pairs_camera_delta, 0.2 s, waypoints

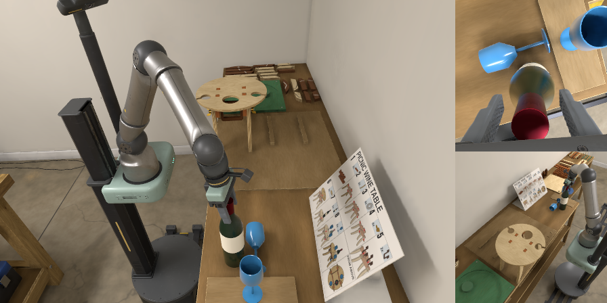R 8 171 871, 25 79 57, -27 62 -74, 62. Base. Camera 929, -8 -78 -62

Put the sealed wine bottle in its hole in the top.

position x=+0 y=-1 z=-1 grip=-40 | base forward=+0 left=+0 turn_left=+0.0
